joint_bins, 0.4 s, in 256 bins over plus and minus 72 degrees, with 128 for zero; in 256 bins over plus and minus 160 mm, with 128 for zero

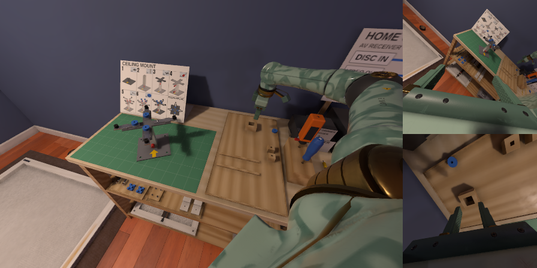R joints 109 84 -112 76 113 -86 -5, 429 -645 114, 10 -12 -99, -39 91 -15, 39. L joints -31 45 82 140 -91 96 -30, 292 367 317, 67 -56 -48, -47 -83 32, 110. Torso joints 313. Base. Head -40 43. Camera 140 -53 533, 57 -47 -68, -64 -77 0

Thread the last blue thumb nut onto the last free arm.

126 123 113 93 156 127 82 89 128 128 128 128 128 128 128 255 128 128 128 128 128 128
